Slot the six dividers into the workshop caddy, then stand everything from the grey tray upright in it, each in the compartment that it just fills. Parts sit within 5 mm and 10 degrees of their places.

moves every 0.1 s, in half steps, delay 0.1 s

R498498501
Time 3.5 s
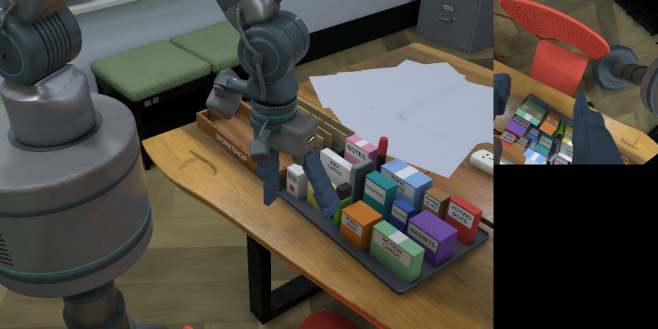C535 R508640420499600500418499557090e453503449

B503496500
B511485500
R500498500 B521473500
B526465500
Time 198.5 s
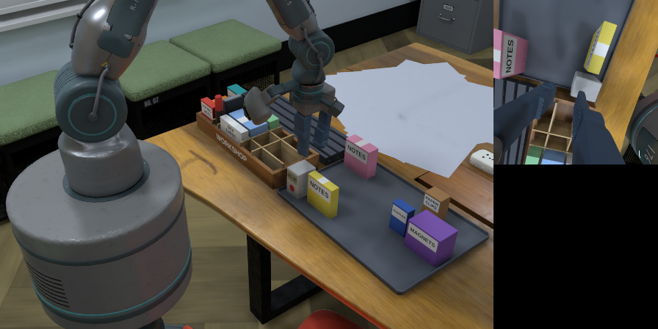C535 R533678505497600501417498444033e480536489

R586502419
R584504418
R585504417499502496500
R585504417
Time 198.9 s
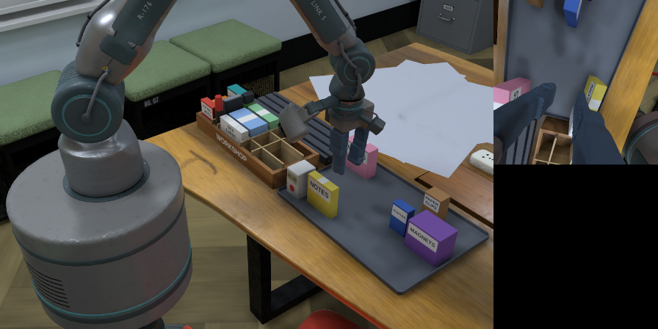C535 R548679491497600501417498444033e487540483

R584504420
R582506420
R580508426
R562508440
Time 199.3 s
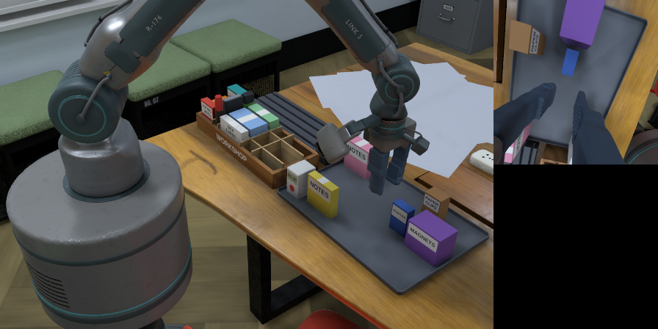C535 R566681475498600501417499444033e497548475

R541508460
R517504481
R504500494
hold
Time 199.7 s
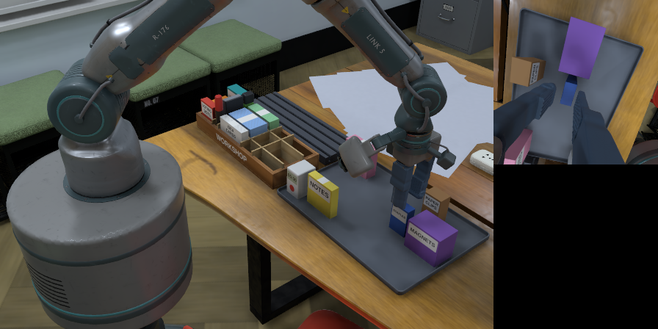C535 R573683467498600501417499444033e503554470

hold
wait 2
R496496501
hold
hold
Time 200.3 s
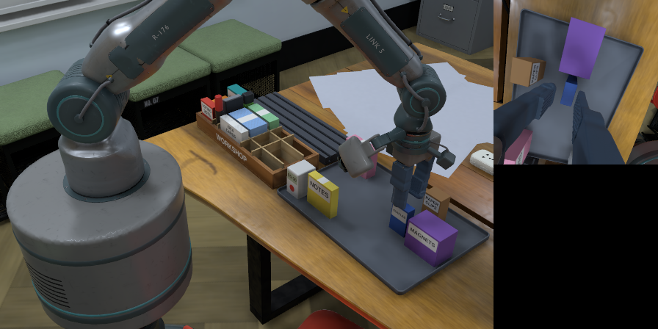C535 R573683468499600500417499444033e502554470

hold
R497506499
R497516499
R498528501
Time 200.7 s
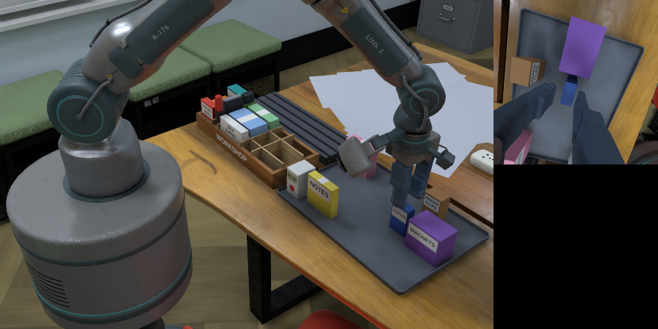C535 R573684468499600500417499444033e503554470

R498530501
R501522502
R501512502
R501504502
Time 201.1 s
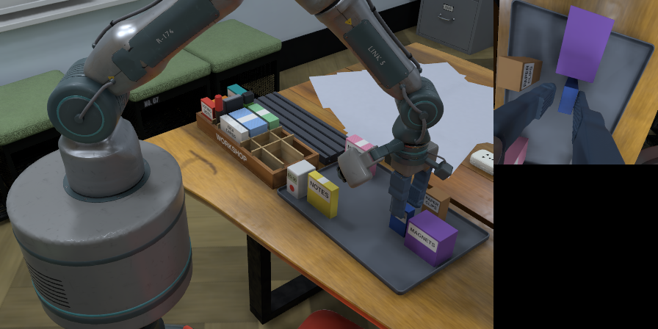C535 R574689468499600500417499444033e505558470

hold
hold
R497496499500500500484
hold
hold
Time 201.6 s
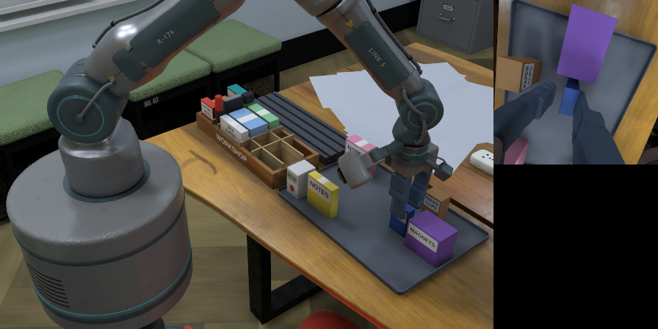C535 R574690468499600500417499444033e506558471

hold
hold
hold
R496480501500500500496
R493462505
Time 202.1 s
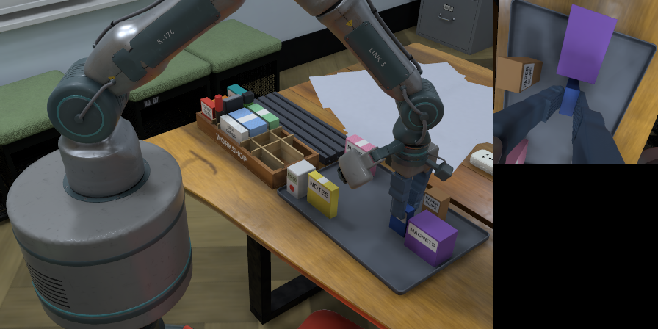C535 R574690468499600500417499444020e505558471

R481438513
R466426525
R449424541
R434434553
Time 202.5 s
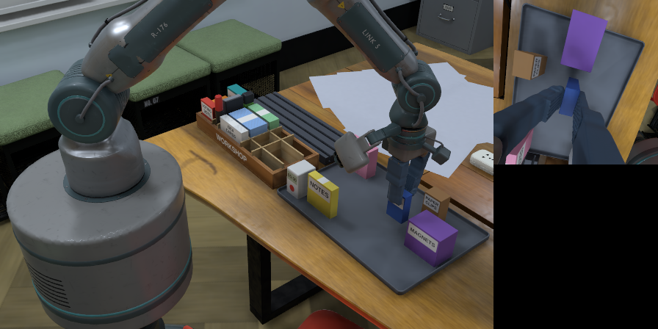C535 R570678472499600500417499444020e497548473

R422452563
R416464568
R412476571
R411480573
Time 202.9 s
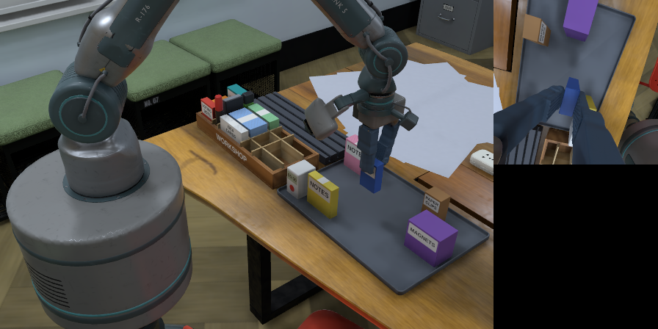C535 R556669483499600500417499445020e487539478

R411486573
R411488573501498502500
R411490573
R411490573
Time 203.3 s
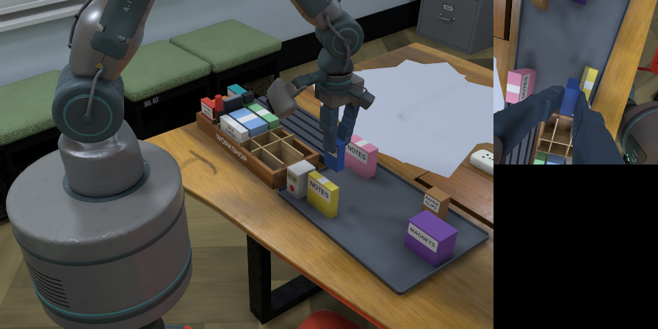C535 R539666497499600499417499444020e475532484

R411490573
R411490573
R411494573
R411498573
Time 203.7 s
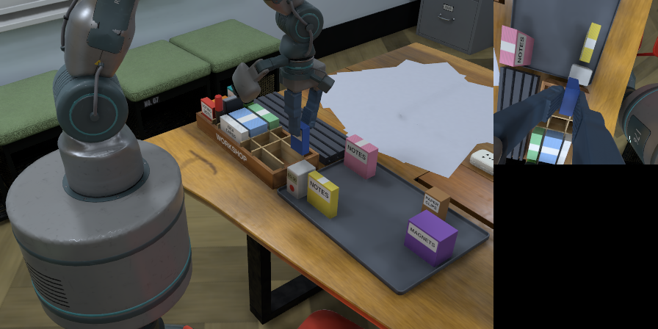C535 R521665512499600499417499444020e464528489

R411504573
R412512571
R426524562
R442534548
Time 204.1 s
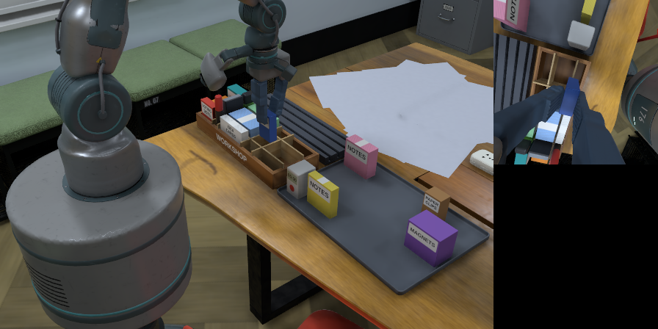C535 R503666527499600499417499444020e456526495

R464538530
R482536515
R493520505
R498506501
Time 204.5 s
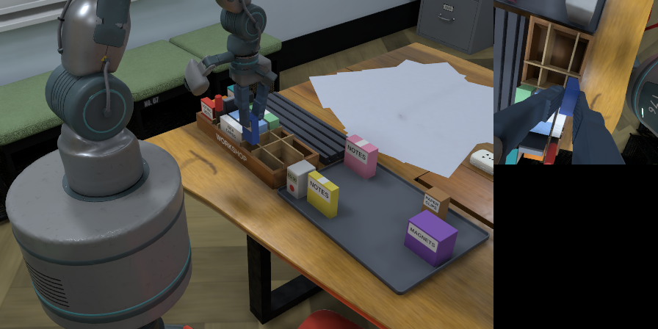C535 R495673534499600499417499444020e457528501

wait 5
R499498498
hold
hold
hold
R497500499
R497502499
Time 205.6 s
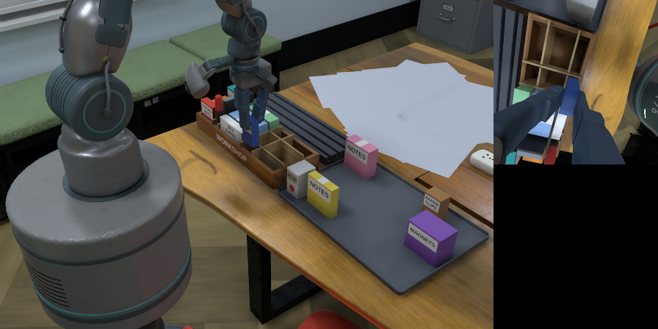C535 R495675534499600499417499444020e458528502

R497506499
R497508499
R497508499
R499508498
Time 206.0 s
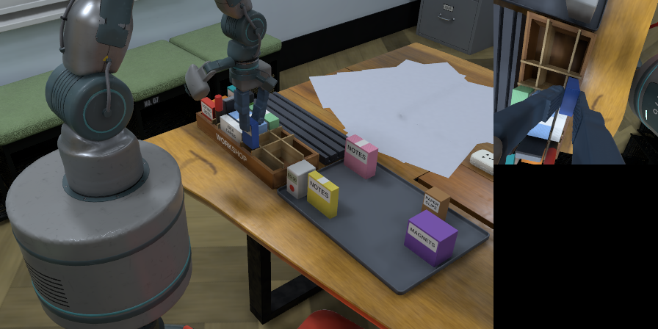C535 R495676534499600499417499444020e460529503

R500510500
R500510500
R500510500
R497508499
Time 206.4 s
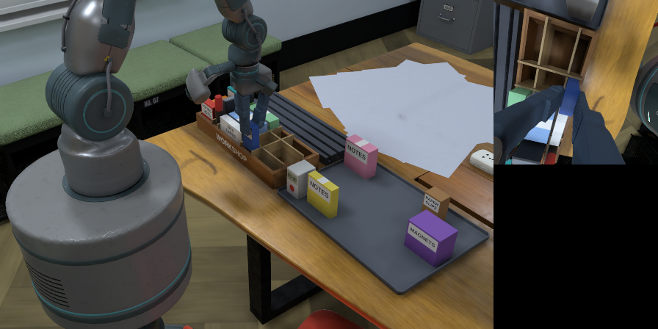C535 R495679534499600499417499444020e461530504

R497508499
R497508499
R497510499
R497508499
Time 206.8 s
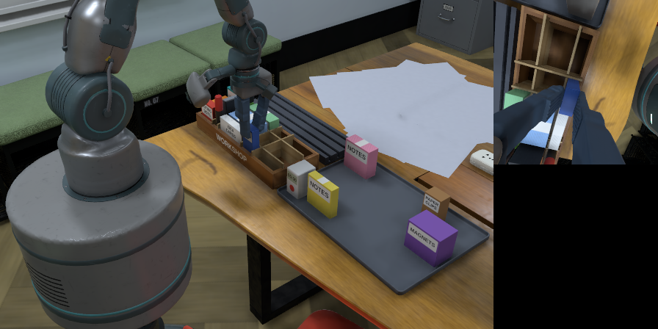C535 R495681534499600499417499444020e463531506

R497508499
R497508499
R500510500
R500508500
